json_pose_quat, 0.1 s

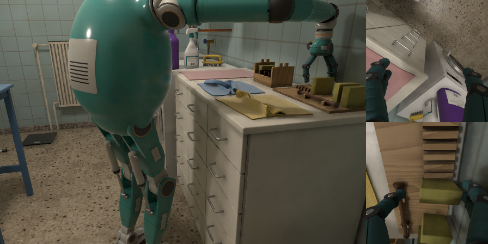R 428 -614 934, 1 0 -100, 82 -57 1, 99, tips 0 -47 145, 12 69 147, -12 69 147. L 400 272 1030, 14 0 -99, 0 100 0, 126, tips 0 75 145, 12 -74 147, -12 -74 147. Base. Camera -716 -889 1133, 72 61 -34, 64 -77 -1
{"right": {"position": [0.428, -0.614, 0.934], "rotation": [0.004, 0.885, 0.465, 0.003], "gripper": 0.099, "thumb": [0.000, -0.047, 0.145], "index": [0.012, 0.069, 0.147], "middle": [-0.012, 0.069, 0.147]}, "left": {"position": [0.400, 0.272, 1.030], "rotation": [0.071, -0.002, 0.997, 0.001], "gripper": 0.126, "thumb": [0.000, 0.075, 0.145], "index": [0.012, -0.074, 0.147], "middle": [-0.012, -0.074, 0.147]}, "base": [0.000, 0.000, 0.000]}

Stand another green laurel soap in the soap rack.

{"right": {"gripper": 0.095, "thumb": [0.000, -0.041, 0.144], "middle": [-0.012, 0.067, 0.146]}}
